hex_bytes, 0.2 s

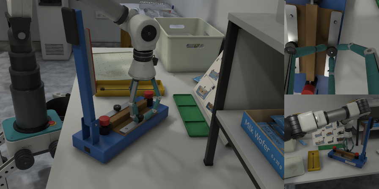R 14 506 835, -1 100 0, 51 0 -86, 30, tips 0 -21 199, 18 11 200, -19 11 200. Base. Camera 1282, 2 45 89, 100 -4 0

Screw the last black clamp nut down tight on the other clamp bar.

7FE8058087FA7F9313D42800800800800800800800800800800800800
